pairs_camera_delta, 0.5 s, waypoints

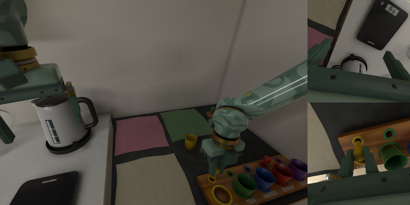R 204 221 427, 2 91 42, 97 -11 20, 21. L -226 50 273, 0 87 50, -88 24 -41, 110. Base. Head -28 30. Camera 1363, 0 -87 -50

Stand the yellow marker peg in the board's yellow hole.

R: position x=+1 y=+5 z=+3 grip=-5 | L: position x=+0 y=+0 z=+0 | base forward=+0 left=+0 turn_left=+0.0
